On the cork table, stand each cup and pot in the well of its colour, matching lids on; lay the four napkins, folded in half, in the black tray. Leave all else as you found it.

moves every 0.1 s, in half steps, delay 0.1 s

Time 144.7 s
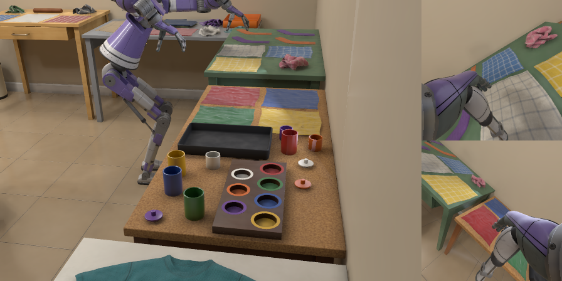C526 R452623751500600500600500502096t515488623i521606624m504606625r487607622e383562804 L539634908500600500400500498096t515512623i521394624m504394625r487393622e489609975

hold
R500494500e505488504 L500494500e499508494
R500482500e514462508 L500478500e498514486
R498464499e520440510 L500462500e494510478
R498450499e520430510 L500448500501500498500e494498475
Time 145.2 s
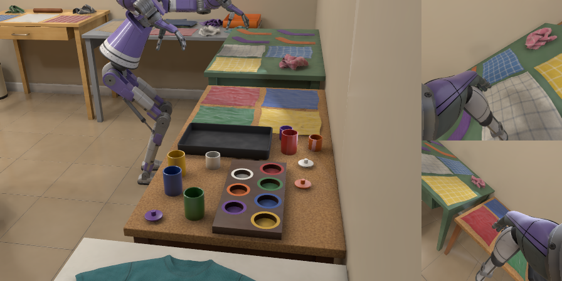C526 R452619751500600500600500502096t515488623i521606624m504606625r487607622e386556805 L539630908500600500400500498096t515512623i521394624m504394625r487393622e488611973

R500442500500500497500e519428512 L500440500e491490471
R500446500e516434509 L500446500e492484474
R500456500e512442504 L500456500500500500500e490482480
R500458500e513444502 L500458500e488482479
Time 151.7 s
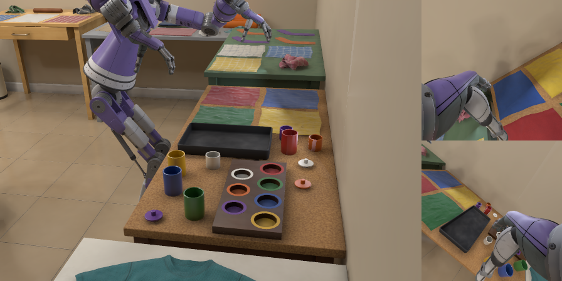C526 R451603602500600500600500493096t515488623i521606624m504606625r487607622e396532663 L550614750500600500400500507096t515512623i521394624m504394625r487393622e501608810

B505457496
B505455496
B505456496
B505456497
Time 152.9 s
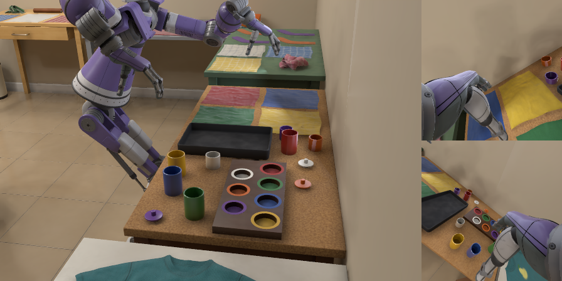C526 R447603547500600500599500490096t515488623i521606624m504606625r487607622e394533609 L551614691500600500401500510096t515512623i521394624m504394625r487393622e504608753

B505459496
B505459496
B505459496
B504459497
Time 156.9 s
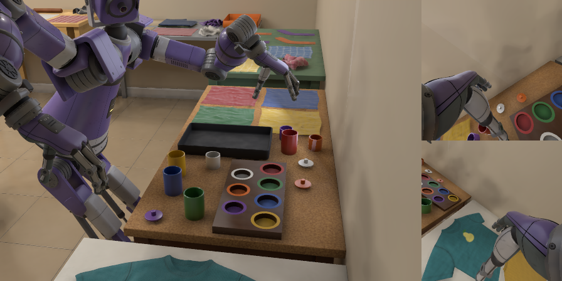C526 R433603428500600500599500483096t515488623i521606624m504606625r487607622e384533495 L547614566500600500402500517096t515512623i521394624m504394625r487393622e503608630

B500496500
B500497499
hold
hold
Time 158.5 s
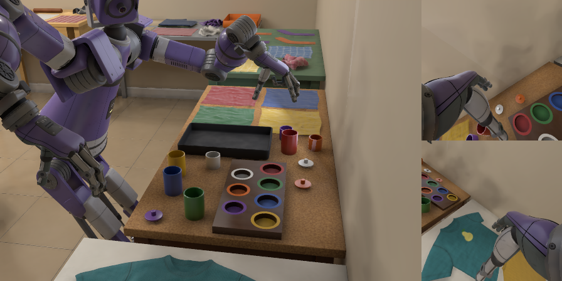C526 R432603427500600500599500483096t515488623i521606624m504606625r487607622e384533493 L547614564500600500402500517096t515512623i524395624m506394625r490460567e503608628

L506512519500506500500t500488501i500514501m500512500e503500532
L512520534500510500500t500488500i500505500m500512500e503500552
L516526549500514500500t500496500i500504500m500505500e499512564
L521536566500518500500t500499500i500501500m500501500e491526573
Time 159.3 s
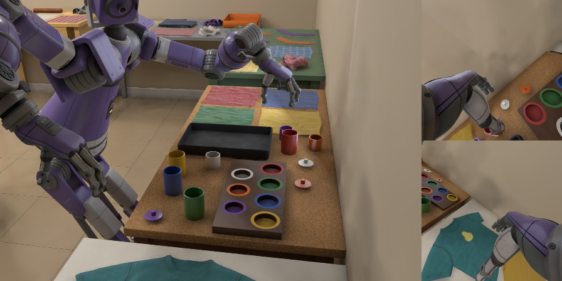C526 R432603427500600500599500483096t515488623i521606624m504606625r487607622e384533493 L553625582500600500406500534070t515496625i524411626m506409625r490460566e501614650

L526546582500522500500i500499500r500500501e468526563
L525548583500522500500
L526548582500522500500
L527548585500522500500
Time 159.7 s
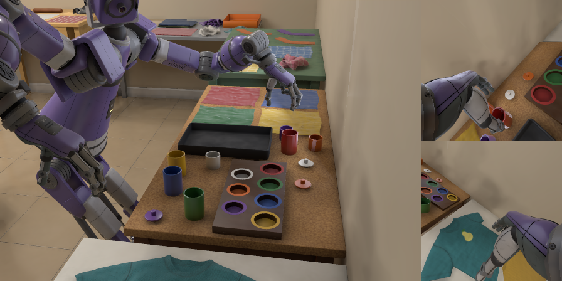C526 R432603427500600500599500483096t515488623i521606624m504606625r487607622e384532493 L558635599500600500413500549072t515496625i524410626m506409625r490460566e495619664

L527548585500524500500
L526546582500522500500
L526544576500520500500
L523538567501518498500
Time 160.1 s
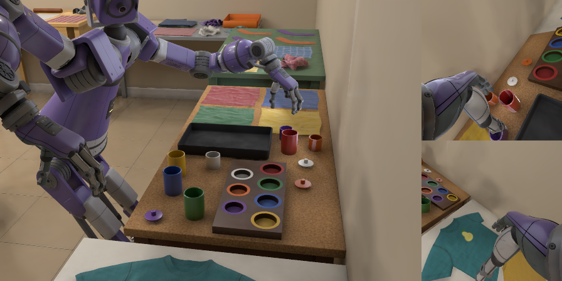C526 R432603427500600500599500483096t515488623i521606624m504606625r487607622e384532493 L564646618500600500423500564072t515497625i524410626m506409625r490460566e488620675

L516530552501514498500
L510520537500510500500
L508514523500506500500
hold
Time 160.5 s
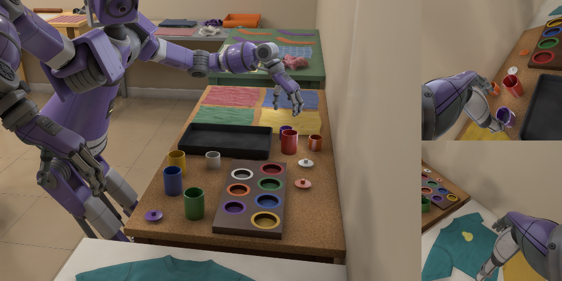C526 R432603427500600500599500483096t515488623i521606624m504606625r487607622e384532493 L567651628500600500429500570072t515497625i524410626m506409625r490460566e487620677

L500502503
hold
hold
L500510500t500499500i500502500m500503500
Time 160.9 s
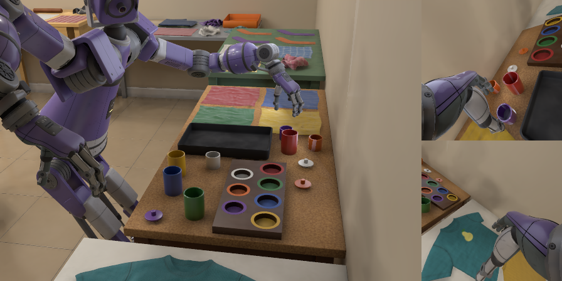C526 R432603427500600500599500483096t515488623i521606624m504606625r487607622e384532493 L567652629500600500430500571072t515497625i524410626m506409625r490460566e487620678

L500520500i500501500m500502500r500500499
L500534500t500494500i500503500m500503500r500500498
L503544500t500498500i500501500m500501500r500500499
L503552500t500497500i500502500m500503500
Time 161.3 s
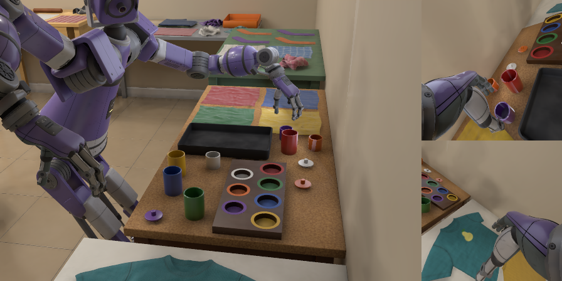C526 R432603427500600500599500483096t515488623i521606624m504606625r487607622e384532493 L568658629500600500430500571066t515493625i524412626m506412625r490460565e486622677

L503554500502502501500t500501500i500500499m501500500r500500501
L502552501i500500499
L502548501500500500500i500499500
L500538500
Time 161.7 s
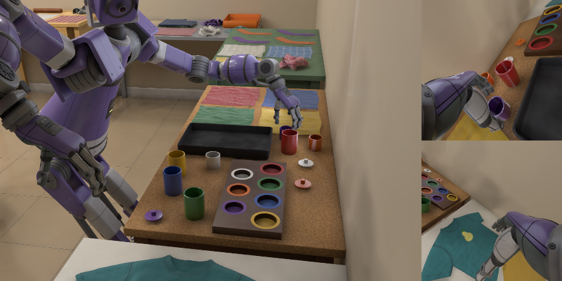C526 R432603427500600500599500483096t515488623i521606624m504606625r487607622e384532493 L568668629499600501431499572066t515493625i524413625m507413625r490460566e485625675

L502524501
L500512500
hold
hold
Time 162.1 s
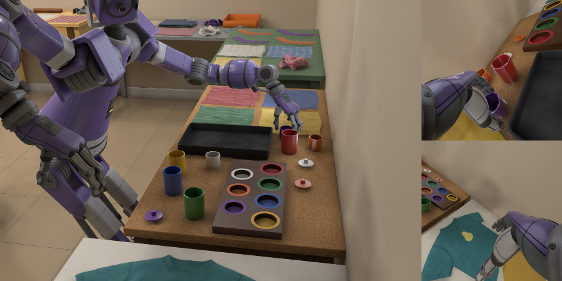C526 R432603427500600500599500483096t515488623i521606624m504606625r487607622e384532493 L568672629500600500430500572067t515494625i524412625m507412625r490460566e484627674

Lt500499500i500503500m500503500
Lt500497500i500505500m500505500
Li500505500
Lt500497500i500505500m500505500
Lt500497500i500505500m500505500
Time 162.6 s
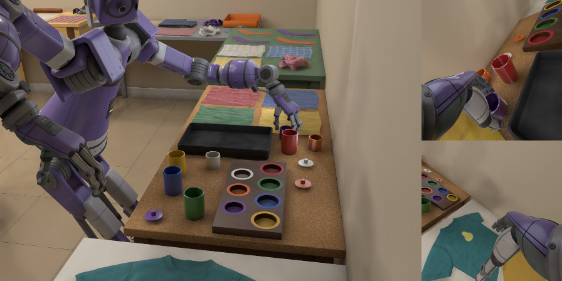C526 R432603427500600500599500483096t515488623i521606624m504606625r487607622e384532493 L568672629500600500430500572060t515491625i524417625m507417625r490460566e484627674

Li500505500m500505500
Lt500497500i500505500m500505500
Lt500497500i500505500m500505500
Lt500496500i500505500m500505500
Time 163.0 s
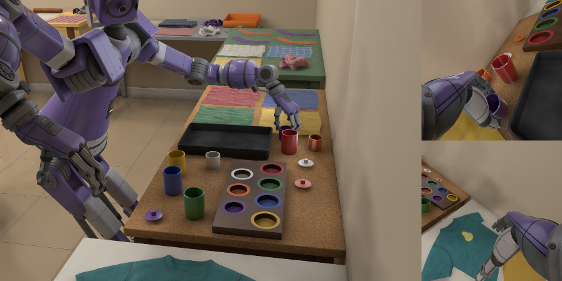C526 R432603427500600500599500483096t515488623i521606624m504606625r487607622e384532493 L568672629500600500430500572051t515488625i524423625m507423625r490460566e484627674

Lt500496500i500505500m500505500
Lt500500499i500505500m500505500
Lt500497499i500501499m500501499
Lt500491499i500502500m500503499r500500498
Lt501484498i499503499m499504498r500500497
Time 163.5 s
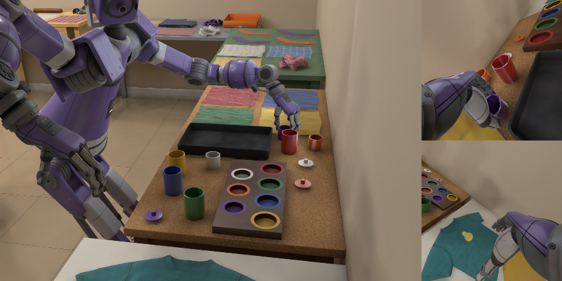C526 R432603427500600500599500483096t515488623i521606624m504606625r487607622e384532493 L568672629500600500430500572046t515488624i524428625m507427626r490460566e484627674

Li499505499
Lt501486498i499508498m500508498r500500497
Lt500487499r500500497
hold
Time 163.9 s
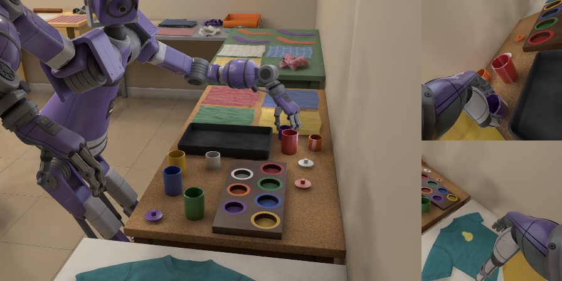C526 R432603427500600500599500483096t515488623i521606624m504606625r487607622e384532493 L568672629500600500430500572043t516485624i524427625m506427625r490460562e484627674

Li499507499r500500497
L500498500
L500490500
L499478502t501485498r500499498
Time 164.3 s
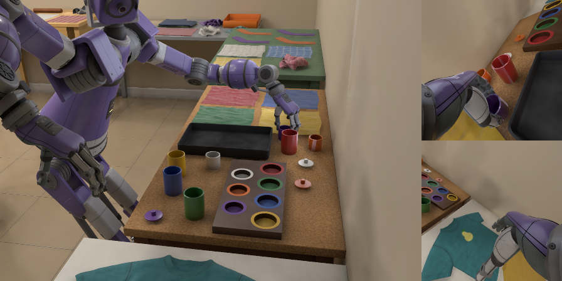C526 R432603427500600500599500483096t515488623i521606624m504606625r487607622e384532493 L568672629500600500430500572043t515486625i524427625m507427625r490460559e484627674

L499460502
L497446500
L492438497r500499499
L484438488
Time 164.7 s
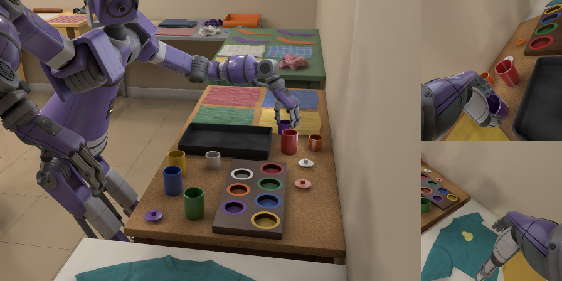C526 R432603427500600500599500483096t515488623i521606624m504606625r487607622e384532493 L568665630500600500430500572043t515486625i524427625m507427625r490459557e485625676

L467450473500502500500
L449462457500504500500r500499499
L435478444499506502500e488504516
L431486439499506502500
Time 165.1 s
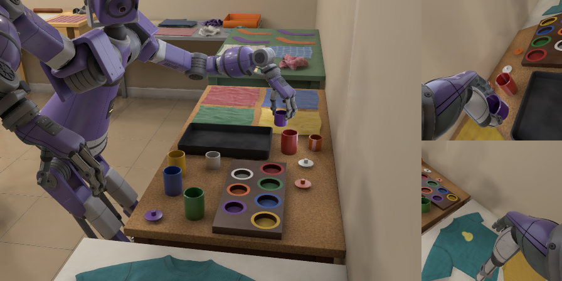C526 R433603427500600500599500483096t515488623i521606624m504606625r487607622e384532493 L562654625500600500431500573043t515486625i524427625m507427625r490458556e484623679

L429490435499506502500
L427490433500506500500
L427494433500506500500
L431494431499506502500
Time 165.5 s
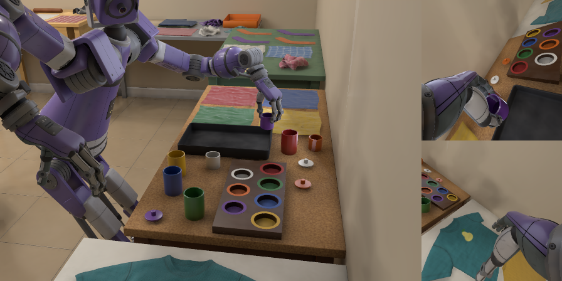C526 R433603427500600500599500483096t515488623i521606624m504606625r487607622e384533493 L547652612500600500434500575043t515486625i524427625m507427625r490457556e482625680

L442496424499506502500
L450498416500506500500
L464500411500506500500
L471502409499506502500
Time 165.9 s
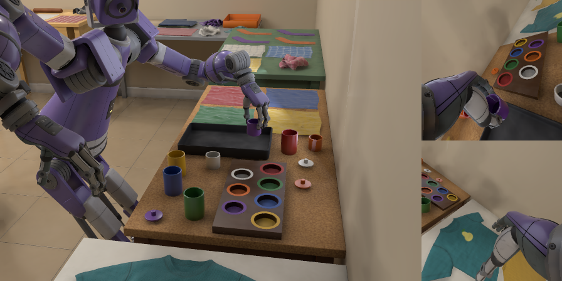C526 R432603427500600500599500483096t515488623i521606624m504606625r487607622e384533493 L534651596500600500437500578043t515486625i524427625m507427625r490457556e483629674

L476504405499506502500
L479504404500506500500
L479504404500506500500
L476502405500506500500
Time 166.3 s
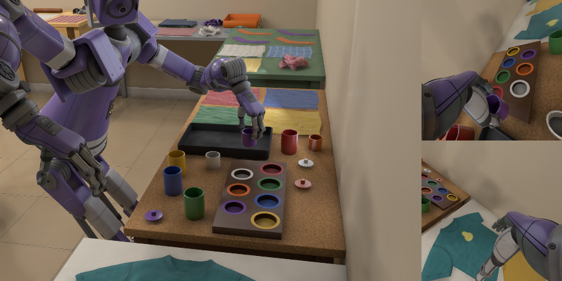C526 R432603427500600500599500483096t515488623i521606624m504606625r487607622e384533493 L529652577500600500441500580043t515485625i524427625m507427625r490457556e488632660

L476504405500506500500
L478504406498506499500
L477504403498506499500
L478502406
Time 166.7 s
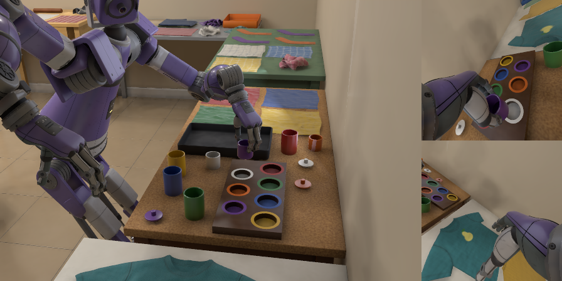C526 R432603427500600500599500483096t515488623i521606624m504606625r487607622e384533493 L524653555499600500444500583043t515485625i524427625m507427625r490457556e491633639

L478502406500504500500
L476504405500506500500
L478504406498506499500
L476504405498506499500e501470428
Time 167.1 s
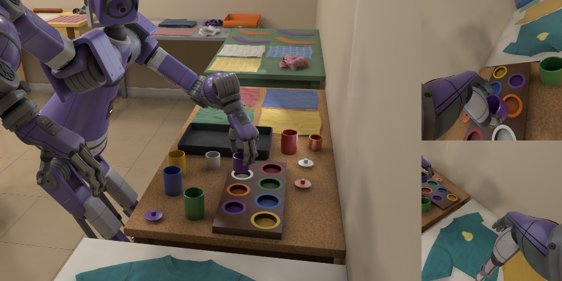C526 R432603427500600500599500483096t515488623i521606624m504606625r487607622e384533493 L520654538499600501447499585043t515485625i524427625m507427625r490457556e491632626

L476504408498506499500e511454436
L480504416498504499500e513448442
L483512430e507456450
L488518449500502500500e502468464
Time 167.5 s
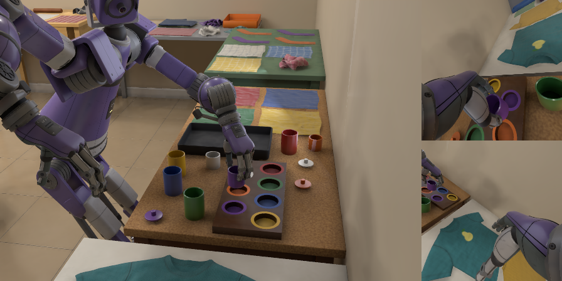C526 R432603427500600500599500483096t515488623i521606624m504606625r487607622e384533493 L515655519500600500450500587043t515485625i524427625m507427625r490457556e492624612

L493528465e500480477
L496536479e500488487
L498532489e501492496
L499526494e501496498
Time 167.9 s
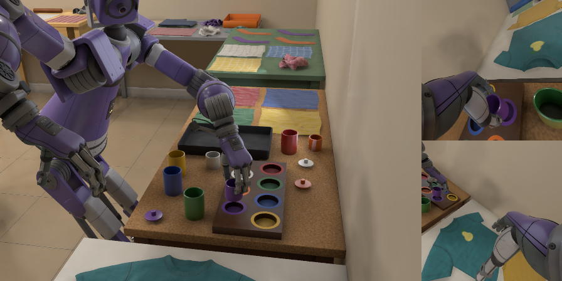C526 R432603427500600500599500483096t515488623i521606624m504606625r487607622e384533493 L513660510500600501451499587043t515485625i524427625m507427625r490457556e492619606

L500514497e500498500
hold
hold
hold
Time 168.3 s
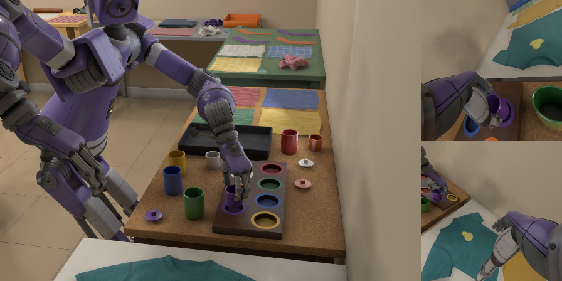C526 R432603427500600500599500483096t515488623i521606624m504606625r487607622e384532493 L513663509500600500451500587043t515485625i524427625m507427625r490457556e492618605

L503506500
L504514498e503496500
L504520498e503492500
L502518497e503492500
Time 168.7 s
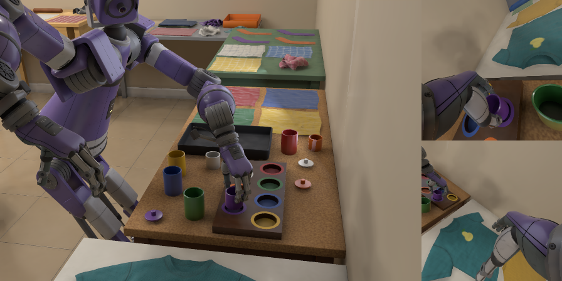C526 R432603427500600500599500483096t515488623i521606624m504606625r487607622e384533493 L513665509500600500451500587043t515485625i524427625m507427625r490457556e492618605

L501518498e502496501
L500520500e502498501
L502520501e502496501
L503522502500500500500e502496501
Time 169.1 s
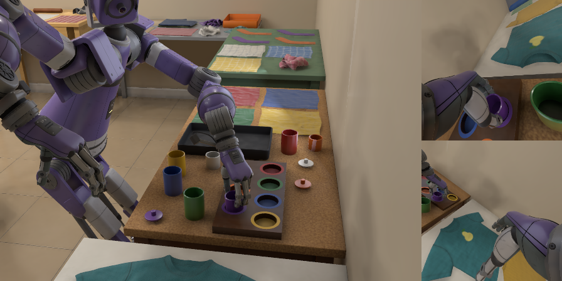C526 R432603427500600500599500483096t515488623i521606624m504606625r487607622e384533493 L513669509500600500451500587043t516486625i524428625m507428625r490457556e493617605

Lt499485498m500504499
L506510502
hold
hold
L502502501
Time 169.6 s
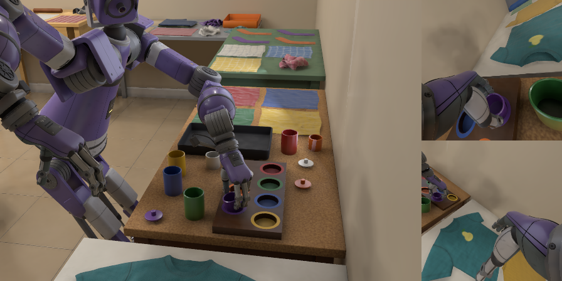C526 R432603427500600500599500483096t515488623i521606624m504606625r487607622e384533493 L513670509500600499451500587044t517487625i523428625m507430624r490457556e493616605

L499498502
L497498500500498503500
L499498502500500507500
L500500503500500513500
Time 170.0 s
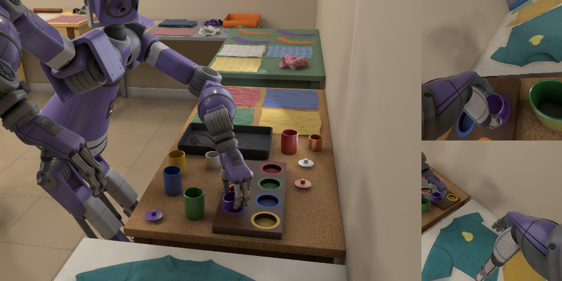C526 R433603427500600500599500483096t515488623i521606624m504606625r487607622e384533493 L513670509499600500451500587044t515487624i523428625m507428625r490457556e493616605

L503500502500500517500e504488495
L504502501500500517500
L506502499500500517500e503486492
L503504500499500514500
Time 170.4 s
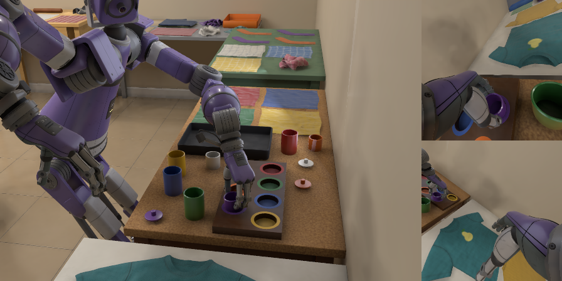C526 R433603427500600500599500483096t515488623i521606624m504606625r487607622e384532493 L513670509487599500451494587044t514486624i523427625m507427625r490457556e494614605

L503504500500500510500
L502502501
L502500501500500503500
hold
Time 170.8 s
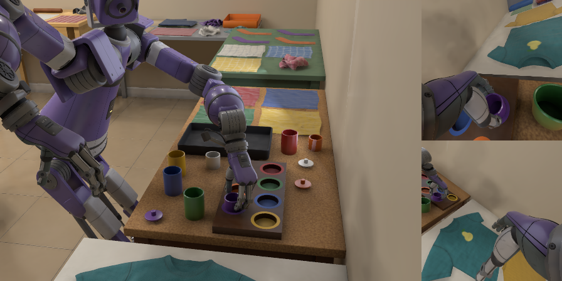C526 R432603427500600500599500483096t515488623i521606624m504606625r487607622e384533493 L513671509481598500452491587043t514486624i523427625m507427625r490457556e493614603

hold
Lt502489499i500505499m500505499
Lt501496500i500502500m500502500
Lt500501500i500499500m500499500
Lt500501500m500499500
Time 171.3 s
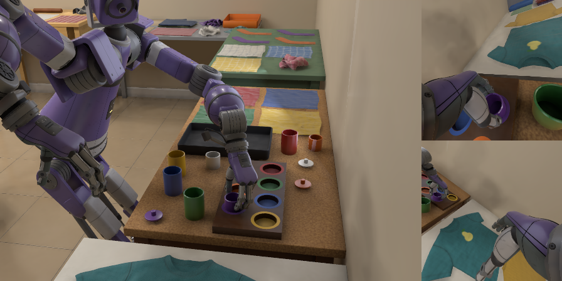C526 R432603427500600500599500483096t515488623i521606624m504606625r487607622e384533493 L513671509481598500452491587044t514486624i524427625m507427625r490457556e493614603

Lt500502500i500498500m500498500
Lt500502500i500498500m500498500
Lt500505500i500493500m500493500r500501502
Lt501508500i500488500m500488500r500501505
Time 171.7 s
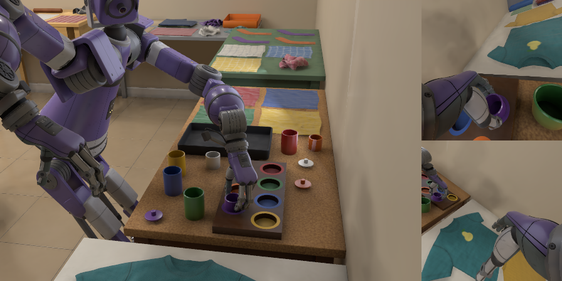C526 R432603427500600500599500483096t515488623i521606624m504606625r487607622e384533493 L513671509481598500452491587049t514488624i524425625m507425625r490457556e493614603

Lt501505500r500501505
Lt501502500r500501505
Lr500501505
Lr500501505
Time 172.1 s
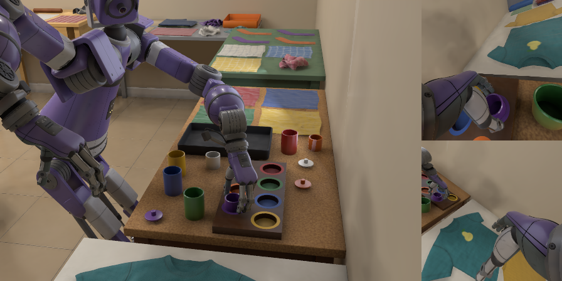C526 R432603427500600500599500483096t515488623i521606624m504606625r487607622e384533493 L513671509481598500452491587066t515494625i524413625m507413625r490459561e493614603

hold
hold
L500490500t500501500i500499500m499499500
L501478498
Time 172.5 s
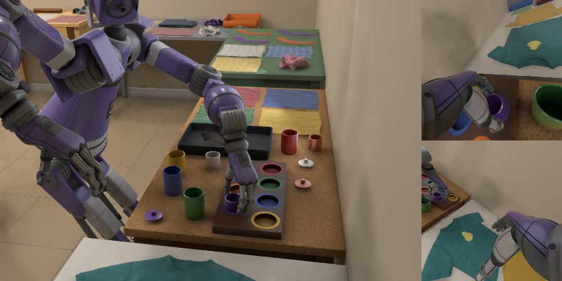C526 R432603427500600500599500483096t515488623i521606624m504606625r487607622e384533493 L513671509481598500452491587066t515494624i524413625m507413625r490460566e493614603

L503462500m500499500e512470504
L506450502e518456506
L513444512501498498500e521458516
L520450523500496497500e522470524
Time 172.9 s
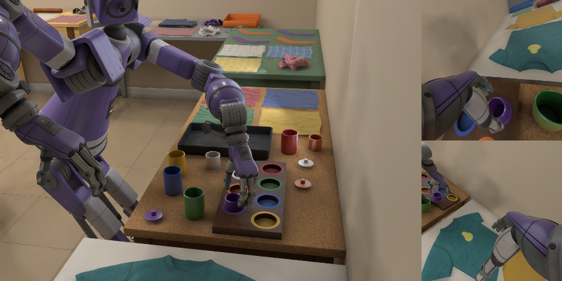C526 R432603427500600500599500483096t515488623i521606624m504606625r487607622e384532493 L514664509481598500452491587068t515495624i524412625m506412625r490460566e496608604

L535464543501492496500
L547476560500490493500
L556484572502488491500
L558486576503488490500
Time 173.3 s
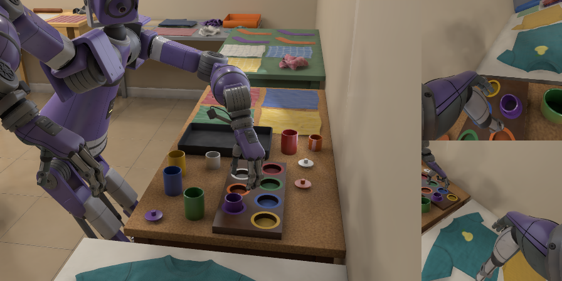C526 R432603427500600500599500483096t515488623i521606624m504606625r487607622e384532493 L521656518485599499447493584068t515495624i524412625m507412625r490460566e501604613

L562486578503486490500
L562486578502486491500
L563486579502486491500
L562488578503486490500
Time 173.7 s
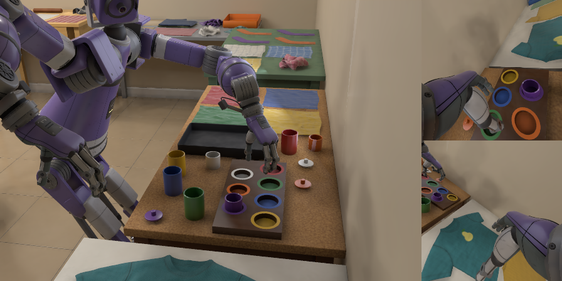C526 R432603427500600500599500483096t515488623i521606624m504606625r487607622e384533493 L533653533492600499439496579068t515495624i524412625m507412625r490460566e504602626

L562488578503486490500
L562490578502486491500
L563492579502488494500
L562498578500490497500
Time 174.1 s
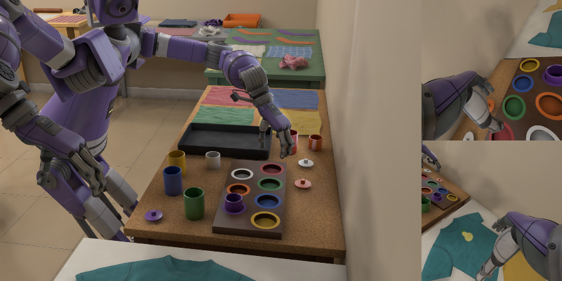C526 R432603427500600500599500483096t515488623i521606624m504606625r487607622e384533493 L546650550499600500431499572068t515495624i524412625m507412625r490460566e506601639

L562502581500490500500e497492548
L560504580500488500500e496492542
L562502578500488500500e495494536
L560504580500490500500e496498532
